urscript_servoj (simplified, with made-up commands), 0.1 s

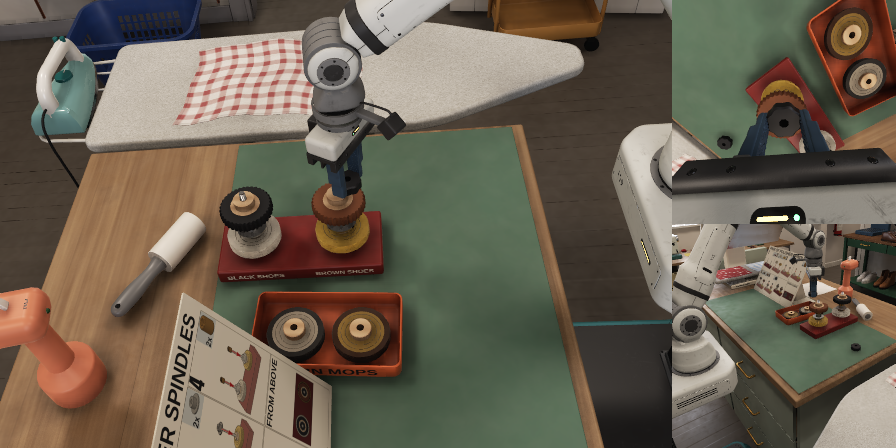R joints -6 30 94 0 56 -144, 619 60 201, 0 0 -100, 49 87 0, 36. Torso joints 600. Base. Camera 542 739 903, 10 -64 -76, -99 -3 -10
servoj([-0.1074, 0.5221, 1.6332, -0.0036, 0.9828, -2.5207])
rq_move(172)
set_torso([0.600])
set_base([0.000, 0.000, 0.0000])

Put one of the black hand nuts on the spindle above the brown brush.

servoj([-0.0776, 0.5626, 1.5800, -0.0023, 0.9952, -2.8573])
rq_move(252)
set_base([0.000, 0.000, -0.0001])
